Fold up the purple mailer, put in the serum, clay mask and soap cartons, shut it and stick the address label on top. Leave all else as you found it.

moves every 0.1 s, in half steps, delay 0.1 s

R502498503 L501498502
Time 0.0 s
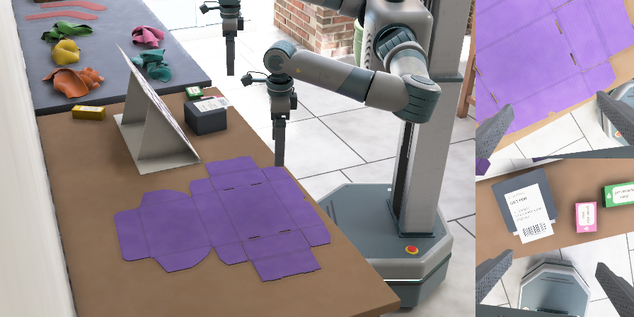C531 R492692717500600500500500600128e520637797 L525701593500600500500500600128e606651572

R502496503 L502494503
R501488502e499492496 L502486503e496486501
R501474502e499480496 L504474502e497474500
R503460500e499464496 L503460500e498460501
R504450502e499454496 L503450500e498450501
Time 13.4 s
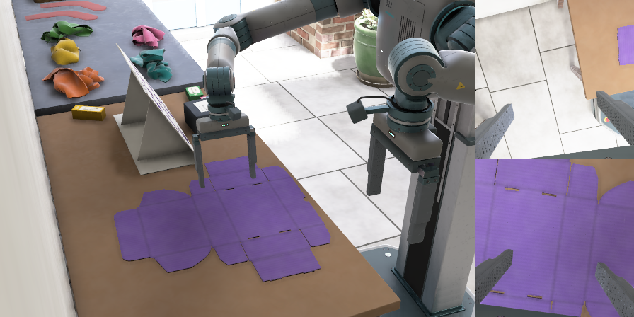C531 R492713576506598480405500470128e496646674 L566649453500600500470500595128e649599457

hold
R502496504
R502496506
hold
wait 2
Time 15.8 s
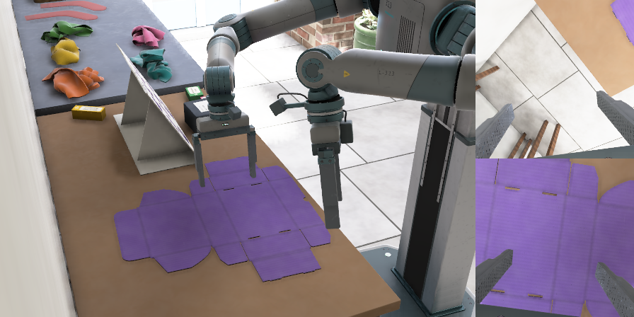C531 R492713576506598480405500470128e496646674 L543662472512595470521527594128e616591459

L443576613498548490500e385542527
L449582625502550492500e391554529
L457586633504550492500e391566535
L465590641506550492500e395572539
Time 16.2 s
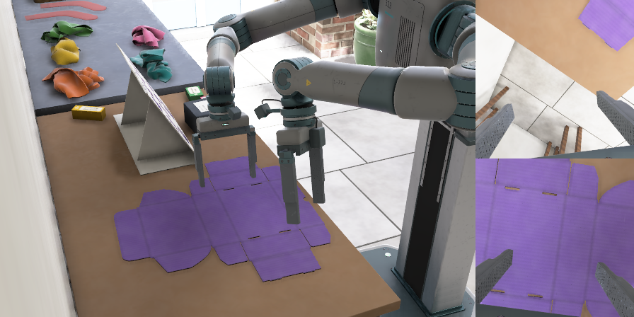C531 R492713576506598480405500470128e496646674 L533676491509593465549526583128e596598463

L476590649510548494500e399580544
Re500502496 L484588654514546496500e411586546
L494584656516544496500e419590548
L504580656518542496500e429598550
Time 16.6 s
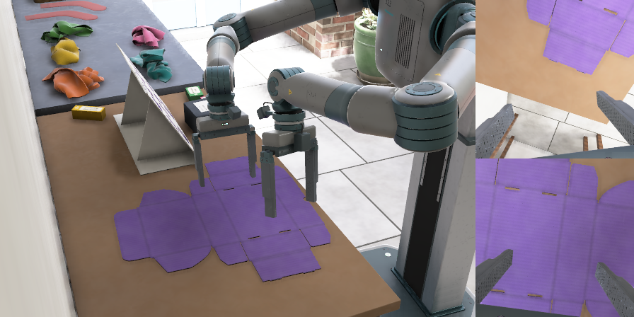C531 R492713576506598480405500470128e496645674 L528691516503595468571520567128e579610470

L510572654520540498500e437596554
L518564652522536497500e447594553
R502498502 L523558643522534499500e457590551
L525546633522530499500e465584549
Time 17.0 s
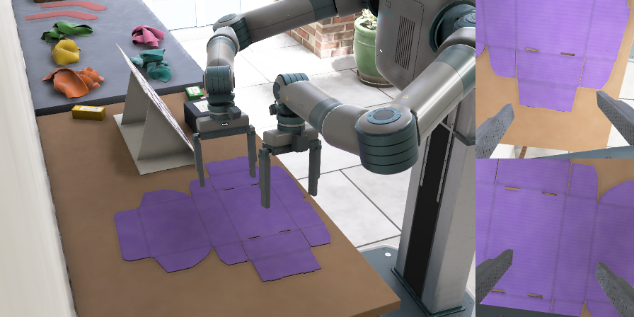C531 R492713576506598480405500470128e496646674 L531705545499598480587511548128e565630482

L527538621520526500500e473578545
L527530611520522500500e477568545
L528524597518518500500e483562540
L526518583516516500500e489554534
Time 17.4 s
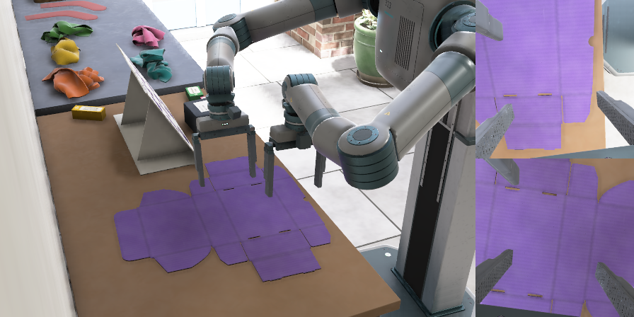C531 R492713576506598480405500470128e496646674 L534711563497600490593506537128e562640488

L522512567512512500500e493546526
L517508552510510500500e496534520
L513504534
L506502518504502500500
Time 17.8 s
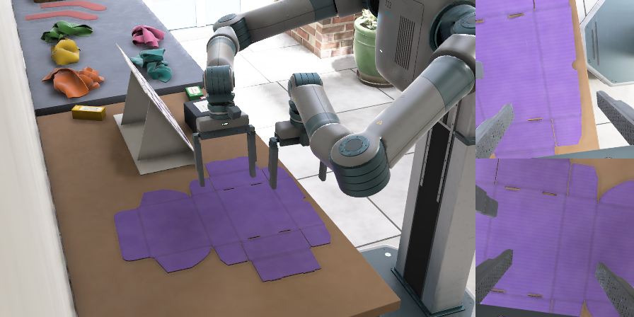C531 R492713576506598480405500470128e496646674 L538713574497600498595503530128e560649494

L504500508
hold
hold
hold
hold
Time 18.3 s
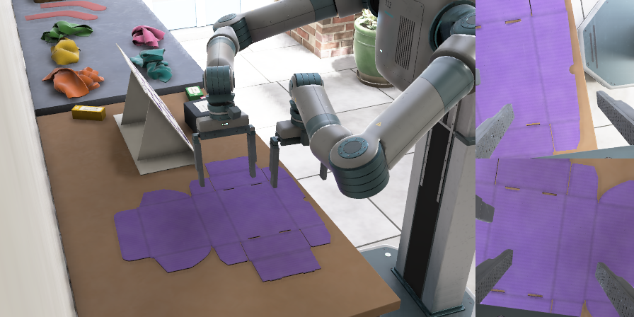C531 R492713576506598480405500470128e496646674 L538713575497600499595503530128e560650494

hold
L502496502
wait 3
R508538482500498500491 L502534506500500500483
R515578464500498500482 L500572510500500500472
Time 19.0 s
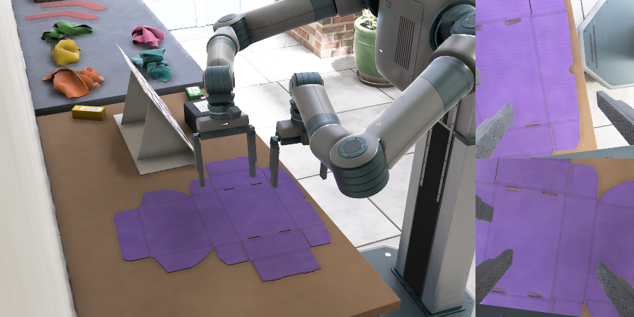C531 R492713576506598480405500470128e496646674 L538713575497600499595503530128e559649494

R521612449 L502602512
R519610448 L500606510
R513586464 L502592508
R510556484 L502572506
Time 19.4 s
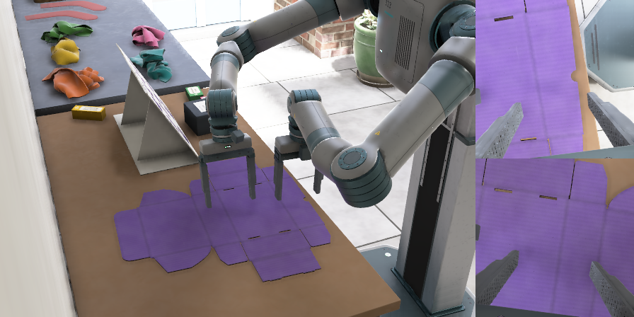C531 R494728569507598481405501469110e499654666 L538727577498600499595502531100e562658496

R502534498 L502542504
R502526502
R502526502
R502534502 L498504500
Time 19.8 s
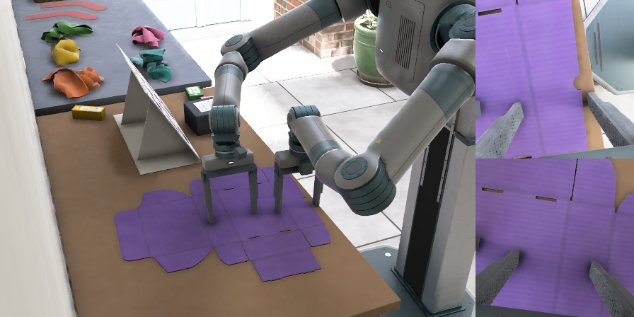C531 R495736567506598480405500469110e502658664 L538736577497600499595503530099e564663498

L480504494
R502536502 L464504489
L462504489
L474502493
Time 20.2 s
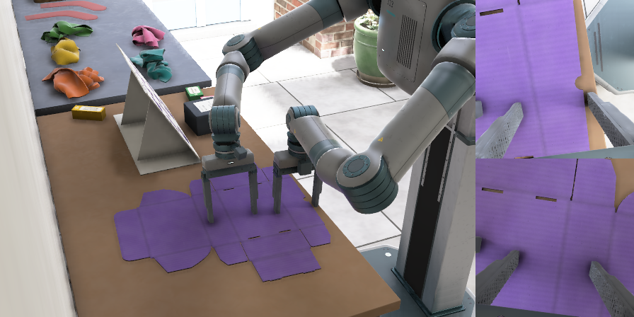C531 R495736567506598480405500469110e502659663 L537737577497600499595503530100e564662497

L478496493
L478488493
L480478492
R506536502500500500500 L478470493
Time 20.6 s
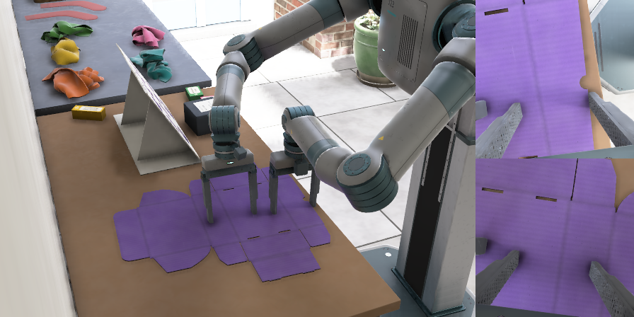C531 R494736566506598480405500469110e502659663 L535736577499600499595501530103e563661497

R508536504 L478466493
L476466493498500506507
L472466493
L474470493
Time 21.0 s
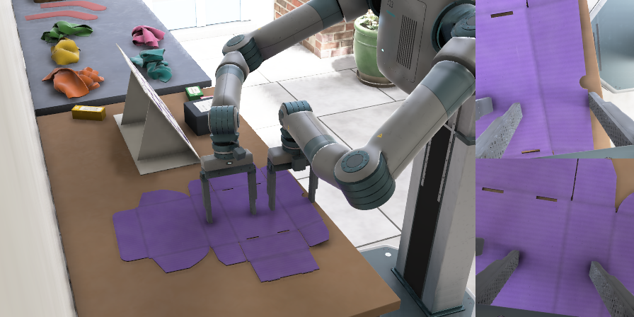C531 R494736566506598480405500469110e502659662 L534731576500600500595500530103e562658497

L496484498498498510500
L522502507496498516500
L534520511493498524500
L536528511491500526500
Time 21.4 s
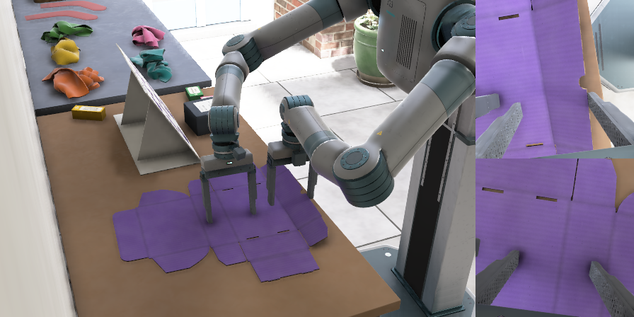C531 R494736566506598480405500469110e502659663 L534729576496600499595504530100e562658496

L522522507492500520500
L512512504
L502502500500500504500
hold
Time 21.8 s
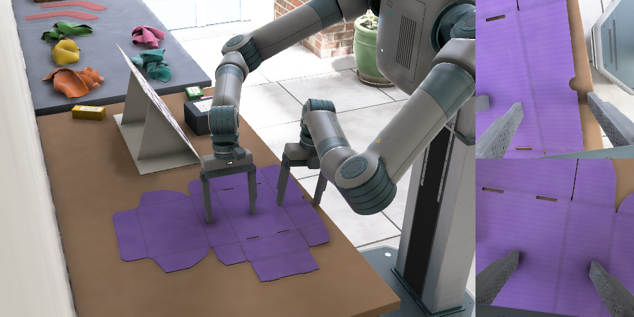C531 R494736566506598480405500469110e502659663 L539733578484599494594517530100e564663498

hold
R508534504494500498500 L486496494494500514500
R508534504486500496500 L474492493491500528500
R508532504480500494500 L472482493489500534500e490500510
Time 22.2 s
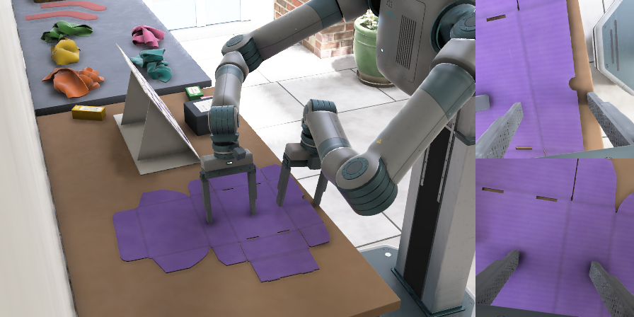C531 R494736566506598480405500469110e502659663 L538733577482598494594519530100e564664498

R508532504480500494500 L480472494491500528500
R508532504480500494500 L486462494494500518500
R508530504480500494500 L482456492498500506500
R508530504480500494500 L472458489502500492500
